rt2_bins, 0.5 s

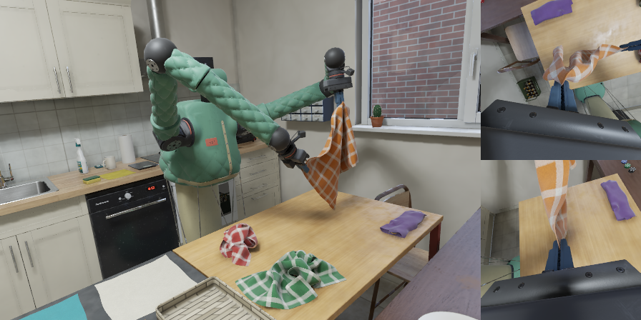R 718 33 368, 0 70 -72, 100 0 0, 2. L 714 287 595, 12 0 -99, -49 -87 -6, 3. Base. Camera 1498 -898 707, -77 60 -23, 63 78 -8

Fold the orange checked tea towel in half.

0 127 128 128 128 128 128 253 128 129 128 128 128 128 247 128 128 128
